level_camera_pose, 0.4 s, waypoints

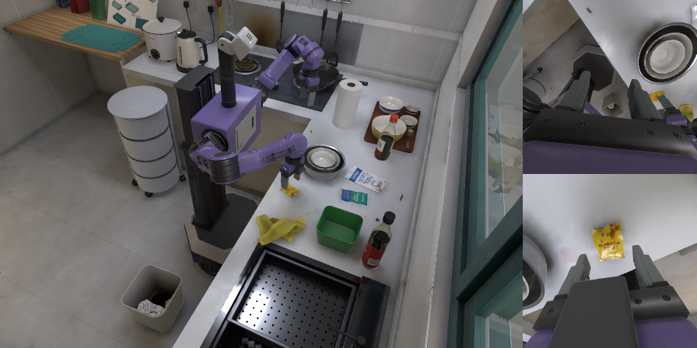R 140 1052 1021, 0 100 0, -70 0 -72, 69. L 214 848 1330, 0 100 0, 35 -1 -94, 60. Base. Camera 1899, 1 70 71, 100 -2 0
R535763505500600500430500428069 L553712583500600500535499406060 B500500500

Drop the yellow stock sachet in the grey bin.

R536776505 L553712583500600500535499406059
